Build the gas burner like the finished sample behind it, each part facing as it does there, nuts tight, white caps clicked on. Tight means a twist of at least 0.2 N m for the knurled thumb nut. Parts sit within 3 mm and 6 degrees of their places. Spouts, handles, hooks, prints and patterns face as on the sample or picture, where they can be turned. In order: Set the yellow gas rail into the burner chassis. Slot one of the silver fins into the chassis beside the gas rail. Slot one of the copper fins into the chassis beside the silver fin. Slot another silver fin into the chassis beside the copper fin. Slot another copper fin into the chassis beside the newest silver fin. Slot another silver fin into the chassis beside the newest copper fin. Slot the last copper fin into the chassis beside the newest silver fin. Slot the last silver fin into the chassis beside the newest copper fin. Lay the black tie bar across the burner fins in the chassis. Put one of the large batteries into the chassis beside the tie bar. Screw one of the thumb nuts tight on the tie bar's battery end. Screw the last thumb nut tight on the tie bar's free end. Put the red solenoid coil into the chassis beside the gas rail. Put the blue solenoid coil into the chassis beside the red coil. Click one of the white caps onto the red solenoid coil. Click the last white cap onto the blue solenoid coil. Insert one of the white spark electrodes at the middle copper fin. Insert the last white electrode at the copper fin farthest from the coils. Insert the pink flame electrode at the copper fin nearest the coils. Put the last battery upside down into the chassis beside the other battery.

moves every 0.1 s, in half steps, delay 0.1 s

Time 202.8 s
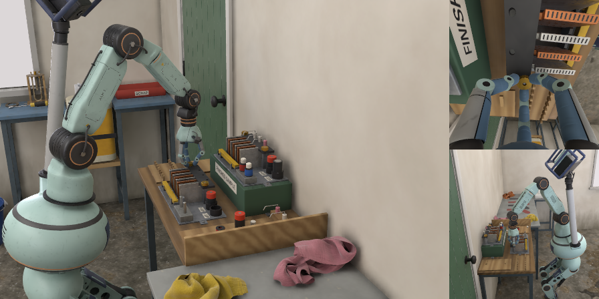C519 R465673715500600501402500521020t500482647i516509646m484509646e418553670

R500500500500606500500m513492493
R498500500500604500500t500511495
R498500500500606502500
R500500500500608502500
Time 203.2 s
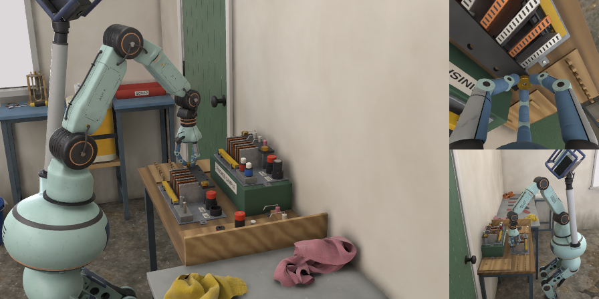C519 R465673715500600501447500585019t500482646i515509646m484508646e418553670

R500500500498606500500
R498500500498604500500
R500500500500606500500
R500500500500606500500
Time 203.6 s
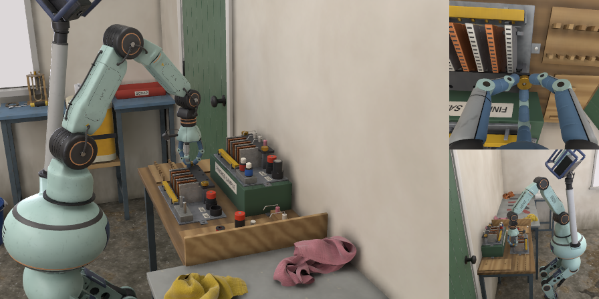C519 R465673715500600500524500597019t500483646i515509646m484508646e418553670

R500500500500606500500
R500500500500608500500
R500500500500606500500
R500500500500606500500
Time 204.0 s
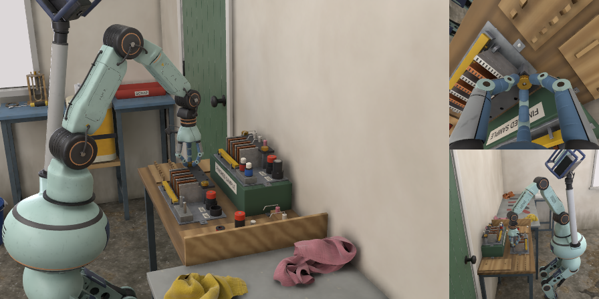C519 R465674715500600500587500549019t500483646i515509646m484509646e418553670

R500500500500606500500
R500500500500606500500
R500500500500606500500
R500500500500606500500
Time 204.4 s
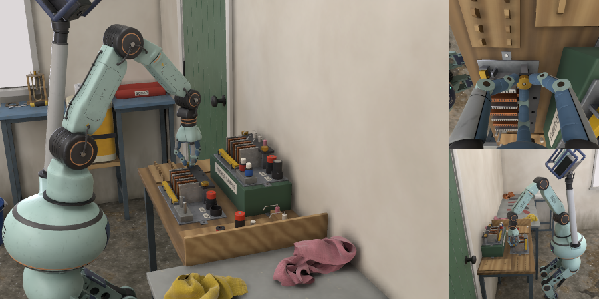C519 R465674715500600500596500472019t500483646i515509646m484509646e418553670

R500500500500604500500
R500500500500606500500
R500500500500604500500
R500500500500606500500
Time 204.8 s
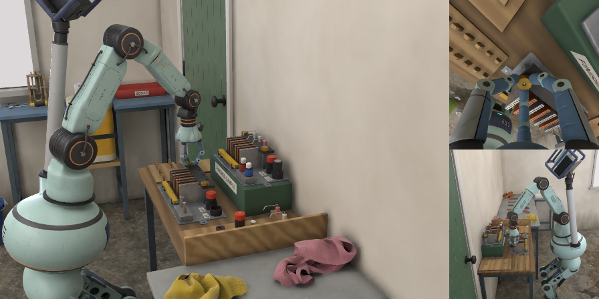C519 R465674715500600501546501411019t500483646i515509646m484509646e418553670

R500500500498606500500
R500500500498606500500
R500500500500598500500
R500500498500562500500
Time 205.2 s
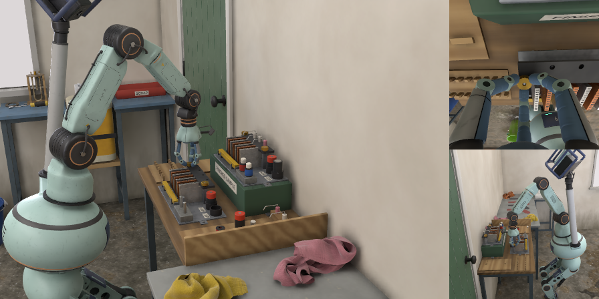C519 R465674715500600501468500405019t500483646i515509646m484509646e419553670

hold
R500500500500504500500
hold
hold
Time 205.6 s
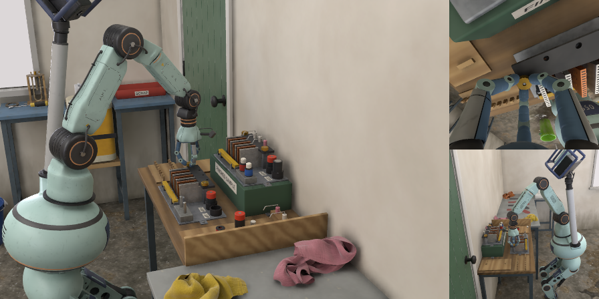C519 R465674715500600501443501418019t500483646i515509646m484508646e418553670

R500500500500494500500t500508496i490494495m510495495
R500500498500488500500t500503499i497498499m503498499
R500500498500472500500t500499500i501500500m499501500
R500500500500450500500t500497500i503501500m498502500
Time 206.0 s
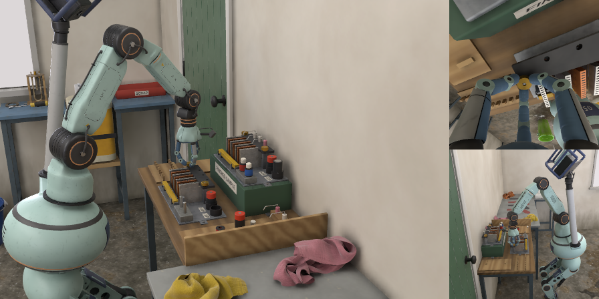C519 R465674715500600501447501415020t500482647i515509646m484508646e418553670

R500498500500422500500t500497500i503502500m498502500
R500496500500398500500m498502500
R500498500500386500500m499501500
R500500500500386500500t500499500i501500500
